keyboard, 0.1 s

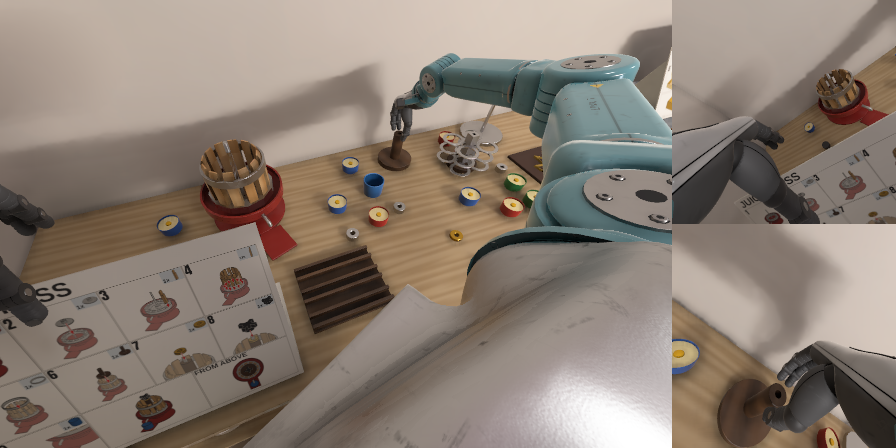R 186 449 702, 0 100 0, -23 0 97, 42, tips 15 18 124, 21 75 125, 4 75 125. L -289 223 131, -1 100 -1, 55 0 -83, 96, tips 15 12 123, 21 -106 124, 4 -106 125. Base. Head -43 52. Camera 1407, 0 78 62, 100 0 0

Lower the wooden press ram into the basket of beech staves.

R> f4 x8 index 0 -1 0
